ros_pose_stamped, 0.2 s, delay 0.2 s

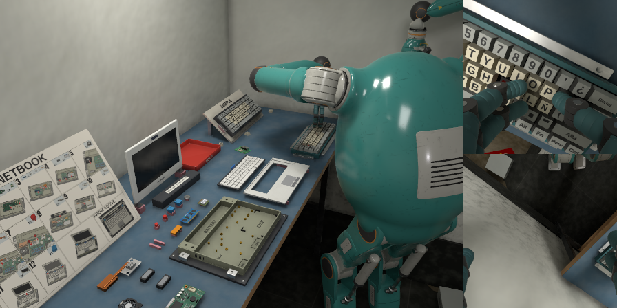R 290 -231 263, 0 0 -100, 0 100 0, 126, tips 0 -75 146, 12 74 147, -12 74 147. L 440 50 53, -16 6 -99, 93 -32 -17, 24, tips 0 21 146, 12 -20 147, -12 -19 147. Base. Camera -949 759 710, 86 -21 -46, -25 -97 -2
right_pose: {position: {x: 0.2903, y: -0.2311, z: 0.2627}, orientation: {x: 0.000, y: 1.000, z: 0.000, w: 0.000}}
right_gripper: {position: 0.1261}
right_thumb: {thumb_x: 0.0000, thumb_y: -0.0749, thumb_z: 0.1456}
right_index: {index_x: 0.0115, index_y: 0.0736, index_z: 0.1467}
right_middle: {middle_x: -0.0115, middle_y: 0.0736, middle_z: 0.1467}
left_pose: {position: {x: 0.4404, y: 0.0502, z: 0.0529}, orientation: {x: -0.811, y: -0.579, z: 0.046, w: 0.071}}
left_gripper: {position: 0.0235}
left_thumb: {thumb_x: 0.0000, thumb_y: 0.0210, thumb_z: 0.1456}
left_index: {index_x: 0.0115, index_y: -0.0203, index_z: 0.1470}
left_middle: {middle_x: -0.0115, middle_y: -0.0190, middle_z: 0.1467}
base: {forward: 0.0000, left: 0.0000, turn_left: 0.000}

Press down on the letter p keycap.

right_pose: {position: {x: 0.2901, y: -0.2309, z: 0.2628}, orientation: {x: 0.000, y: 1.000, z: 0.000, w: 0.000}}
left_pose: {position: {x: 0.4344, y: 0.0523, z: 0.0515}, orientation: {x: -0.811, y: -0.579, z: 0.048, w: 0.073}}
left_gripper: {position: 0.0237}
left_thumb: {thumb_x: 0.0000, thumb_y: 0.0212, thumb_z: 0.1455}
left_index: {index_x: 0.0115, index_y: -0.0201, index_z: 0.1470}
left_middle: {middle_x: -0.0115, middle_y: -0.0188, middle_z: 0.1469}
